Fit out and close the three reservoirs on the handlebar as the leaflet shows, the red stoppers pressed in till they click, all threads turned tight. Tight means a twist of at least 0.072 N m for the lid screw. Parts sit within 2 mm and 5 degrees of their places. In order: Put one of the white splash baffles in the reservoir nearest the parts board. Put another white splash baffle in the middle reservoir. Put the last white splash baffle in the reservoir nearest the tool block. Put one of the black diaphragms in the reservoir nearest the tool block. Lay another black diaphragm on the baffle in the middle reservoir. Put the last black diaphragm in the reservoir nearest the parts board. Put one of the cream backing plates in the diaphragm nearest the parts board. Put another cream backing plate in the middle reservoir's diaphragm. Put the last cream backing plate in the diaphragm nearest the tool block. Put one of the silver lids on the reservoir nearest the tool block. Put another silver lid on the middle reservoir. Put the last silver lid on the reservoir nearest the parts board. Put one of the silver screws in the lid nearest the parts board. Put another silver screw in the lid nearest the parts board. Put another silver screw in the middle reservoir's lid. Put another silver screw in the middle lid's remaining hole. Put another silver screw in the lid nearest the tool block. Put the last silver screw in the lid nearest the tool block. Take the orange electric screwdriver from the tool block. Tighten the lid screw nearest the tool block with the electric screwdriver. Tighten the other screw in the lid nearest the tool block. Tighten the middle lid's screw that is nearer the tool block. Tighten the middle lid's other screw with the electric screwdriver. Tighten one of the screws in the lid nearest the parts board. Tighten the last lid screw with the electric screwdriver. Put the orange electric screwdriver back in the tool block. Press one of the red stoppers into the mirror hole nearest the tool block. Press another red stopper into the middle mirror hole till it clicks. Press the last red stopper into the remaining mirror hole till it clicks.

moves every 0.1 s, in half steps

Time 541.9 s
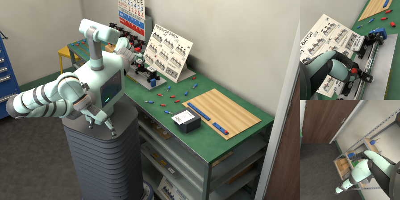C537 R450695461500600500588500453080t513490603i518589604m503590605e368686489 L469794740501600499401501484024t514479605i520442606m506442606e417785682

hold
hold
Lt499496500i500504500m500504500
Lt499493500i500506500m500506500
Li500506500m500506500
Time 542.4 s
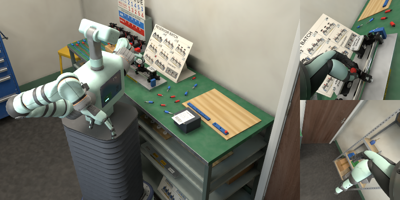C537 R450695461500600500588500453080t513490603i518589604m503590605e368686489 L469795739501600499401500484018t513476605i520446606m506445606e417785682

Lt500493499i500506499m500506499
Lt500498499i500506499m500506499
Lt500499499i500505500m500506500
Lt500496499i500499500m500501500
Lt500494499i500499500
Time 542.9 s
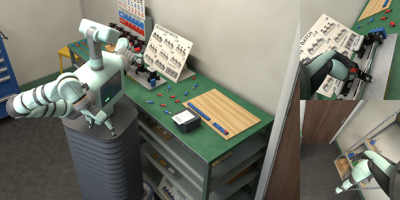C537 R450695461500600500588500453080t513490603i518589604m503590605e368686489 L469795740501600499401501484011t513475605i520451606m506451606e417785682

hold
L502496499
L503492501m499501499
L503492501
L504492499
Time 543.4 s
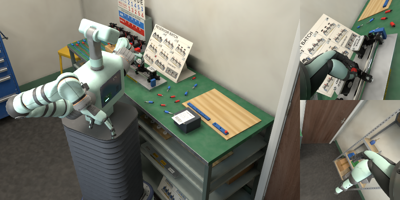C537 R450695461500600500588500453080t513490603i518589604m503590605e368686489 L469794740501600499401500484011t513473605i520450606m505450605e417784682

hold
hold
L503496501
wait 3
Lt500498500
Lt500499500
Lt500501500i500499500m500499500
Lt500502500i500498500m500498500
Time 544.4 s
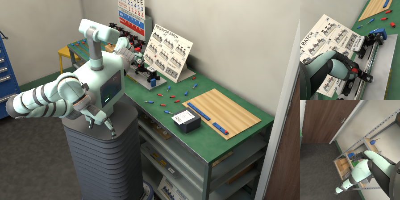C537 R450695461500600500588500453080t513490603i518589604m503590605e368686489 L469793740501600499401500484012t513475606i520450606m505450605e417784683

Li500497500m500497500
Lt500503499i500496500m500496500
Lt500505499i500494500m500494500
Lt500504499
Lt500502500
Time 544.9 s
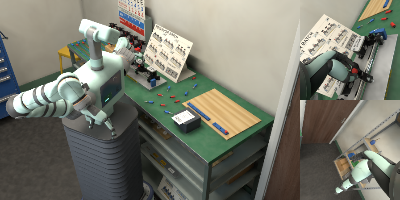C537 R450695461500600500588500453080t513490603i518589604m503590605e368686489 L469794740501600499401500484023t512479605i520443605m505444605e417784683

hold
L503486498t500499500
L508466497
L525452490500502500500e492476527
L552444477e502478535
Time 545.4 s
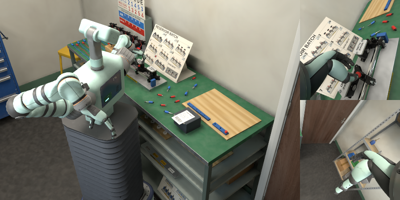C537 R450695461500600500588500453080t513490603i518589604m503590605e368686489 L470789739500600500401500484024t512479605i520442606m505443605e415781686

L576448466500502500500e512480540
L590456458e524482542
L596462452500502500500e536486543
L597468451499504498500e545488545
L596472449499504498500e552488545
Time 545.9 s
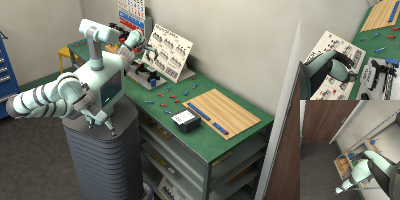C537 R450695461500600500588500453080t513490603i518589604m503590605e368686489 L495776727500600500401500486024t512479605i520442606m505443605e422776698

L597476447e558488543
L596478445499502498500e564486541
L594480443499504498500e573484540
L595482441e580484536
L594484439499502498500e583482531
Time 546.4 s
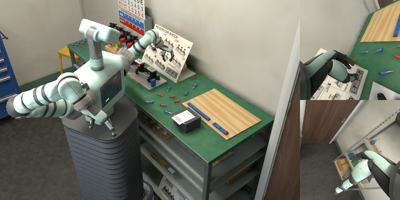C537 R450695461500600500588500453080t513490603i518589604m503590605e368686489 L519771714499600499401499489024t512479605i520442606m505443605e441771710

L591486434499502498500e586482524
L588488431501504497500e584482518
L586490427e589480510
L582492425499502498500e590480504
L578496423499502498500e590480497
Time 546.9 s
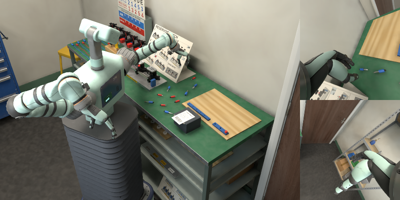C537 R450695461500600500588500453080t513490603i518589604m503590605e368686489 L545769693499600499400499491024t512479605i520442606m505443605e465764714

L576498420e588480491
L573500415499504498500e588476487
L569504412e585480479
L565508410e584486470
L560510406498504497500e581490462
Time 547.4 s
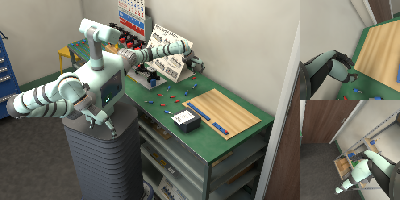C537 R451695461500600500588500453080t513490603i518589604m503590605e368686489 L565770669499600500400499493024t512479605i520442606m505443605e489758710

L554514405e578496455
L550516403499504498500e574504445
L548518403e572514435
L544520400e564522427
L540524398498504497500e557528420
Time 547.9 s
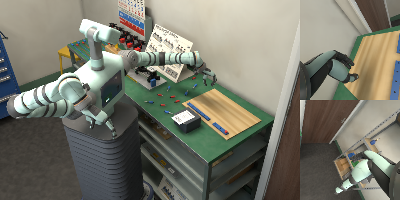C537 R451695461500600500588500453080t513490603i518589604m503590605e368686489 L579776643499600500400499495024t512479605i520442606m505443605e510759694

L537524398
L533528398499504498500
L531530399
L530532398499504498500
L527534397
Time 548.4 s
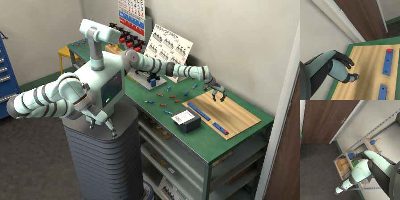C537 R451695461500600500588500453080t513490603i518589604m503590605e368686489 L589785615499600500400499498024t512479605i520442606m505443605e522765671

L525538398
L525542401499504498500
L521548406
L517552414498504497500
L513550433
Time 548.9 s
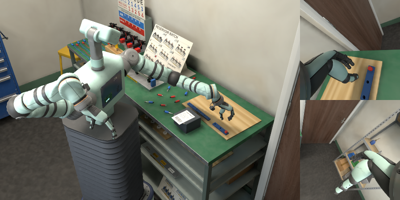C537 R451695461500600500588500453080t513490603i518589604m503590605e368686489 L595798589499600500400499500024t512479605i520442606m505443605e526766647

L506542459
L502528482
hold
L498500501
hold
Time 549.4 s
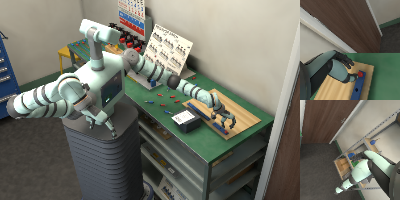C537 R451695461500600500588500453080t513490603i518589604m503590605e368686489 L596805583500600499400500501024t512479605i520442606m505443605e525767642

hold
hold
hold
L496498505
hold
hold
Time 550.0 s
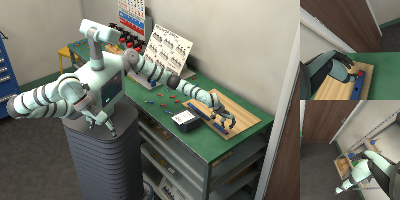C537 R451695461500600500588500453080t513490603i518589604m503590605e368686489 L596805583500600499400500501024t512479605i520442606m505443605e525767642

hold
L498496501
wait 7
L497516502502502499500
L497532502
L497532502
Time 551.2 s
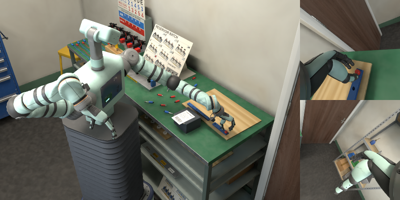C537 R451695461500600500588500453080t513490603i518589604m503590605e368686489 L596809583501600500400501502024t512479605i520442606m505443605e524768642

L497526502
L498516501
L498508501
L498500501500500500500
L499498503
hold
